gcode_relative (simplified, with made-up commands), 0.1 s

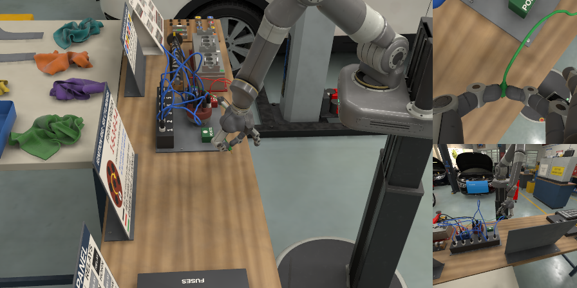R 498 67 96, 17 -17 -97, -71 -71 0, 5, tips 0 -17 159, 30 99 174, 0 11 161, -30 100 174. Base. Camera 337 1501 1171, 11 -79 -60, -99 -17 3

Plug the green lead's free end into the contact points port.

G91 G1 X2.7 Y-4.4 Z0.8 A-2.7 B-2.8 C1.8 S0.0
M100 (thumb) 0.0 1.0 -1.0
M100 (index) 0.0 -0.9 1.0
M100 (ring) 0.0 -0.4 0.9
